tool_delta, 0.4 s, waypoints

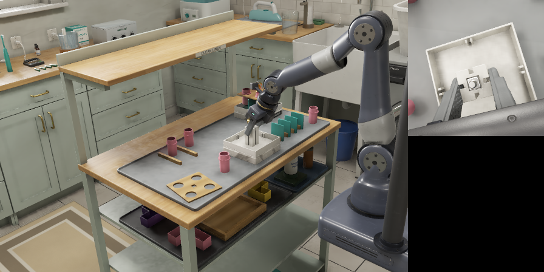R 135 664 1452, -34 88 33, 69 0 72, 36. Base. Camera 761, -2 42 91, 100 5 0

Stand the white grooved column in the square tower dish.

R501500501500500500512
